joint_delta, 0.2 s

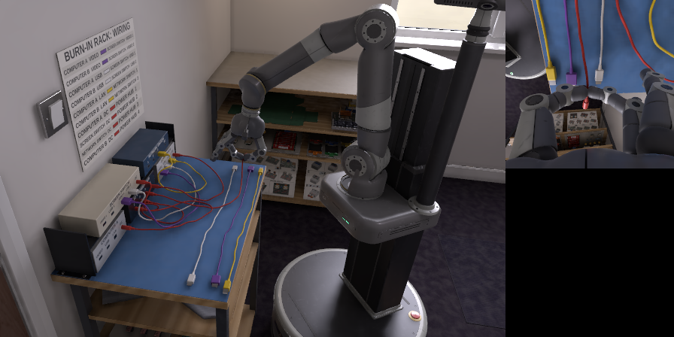R joints 63 0 18 128 -11 52 -28, 356 -282 42, 12 -7 -99, 84 -53 14, 0, tips 0 -15 157, 30 95 176, 0 6 160, -30 96 176. Torso joints 534. Base. Camera 811 855 756, -34 -78 -52, -92 38 3

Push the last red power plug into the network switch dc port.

R505525490515504452503500t500504498i500500500m500492495r500499500 B500500500
